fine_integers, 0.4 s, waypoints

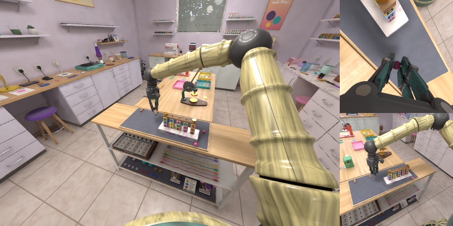R 827 -50 134, 1 0 -100, -8 100 0, 18. Base. Head -12 36. Camera 136 -19 578, 79 -17 -59, -21 -98 0
82698,-5050,13408,-1216,31310,-14,1776,0,0,0,-2095,6268

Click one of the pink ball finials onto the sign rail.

75764,-10052,18328,-7906,30424,-48,32,-4,4,-3,-2091,6268
